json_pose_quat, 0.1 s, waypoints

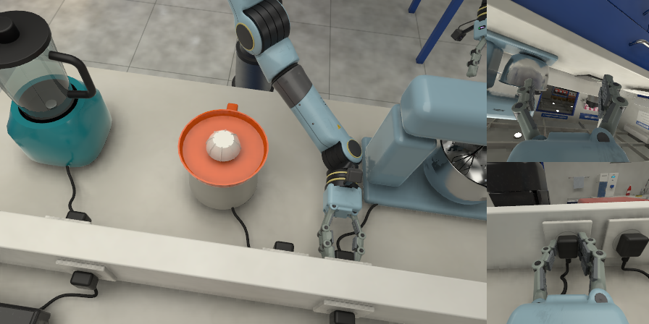R 692 -368 82, 71 -71 -2, -71 -71 0, 35. L 592 257 98, 68 -48 -55, 43 87 -23, 104. Camera 705 -647 739, -38 34 -86, 61 79 5
{"right": {"position": [0.692, -0.368, 0.082], "rotation": [0.268, 0.661, -0.271, 0.646], "gripper": 0.035}, "left": {"position": [0.592, 0.257, 0.098], "rotation": [0.429, 0.148, 0.868, -0.203], "gripper": 0.104}}

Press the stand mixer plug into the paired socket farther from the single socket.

{"right": {"position": [0.690, -0.365, 0.082], "rotation": [0.269, 0.661, -0.276, 0.644], "gripper": 0.056}, "left": {"position": [0.591, 0.257, 0.099], "rotation": [0.430, 0.148, 0.867, -0.203]}}
